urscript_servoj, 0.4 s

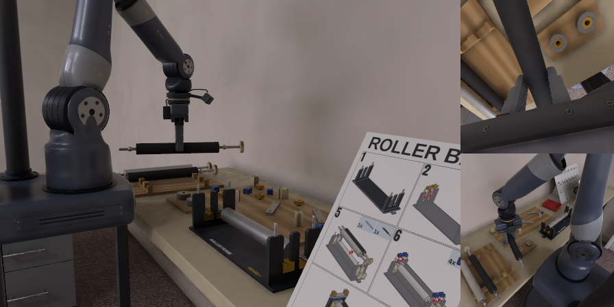R joints -23 19 113 1 48 42, 357 126 154, -1 0 -100, -34 -94 0, 32. Torso joints 496. Base. Camera -94 -979 337, 48 86 -17, 87 -49 0
servoj([-0.3963, 0.3386, 1.9651, 0.0096, 0.8404, 0.7333])
rq_move(182)
set_torso([0.496])
set_base([0.000, 0.000, 0.0000])

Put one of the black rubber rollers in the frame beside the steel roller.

servoj([-0.0982, 0.2472, 2.0789, -0.0047, 0.8252, 0.7463])
rq_move(212)
set_base([0.000, 0.000, 0.0003])
